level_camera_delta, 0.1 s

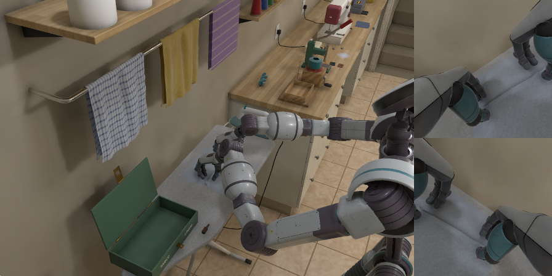R 114 1302 1638, 0 100 0, -89 0 46, 30, tips 21 33 153, 29 83 155, 6 83 155. L 37 1302 1483, 0 100 0, 88 0 -47, 31, tips 21 -32 153, 30 -83 155, 6 -84 154. Base. Camera 2210, 1 59 81, 100 -2 0

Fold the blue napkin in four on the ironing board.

R499504501500500500499i500500500m500500500 L500505500500500500499t500500500i500500500m500501500 B500500500
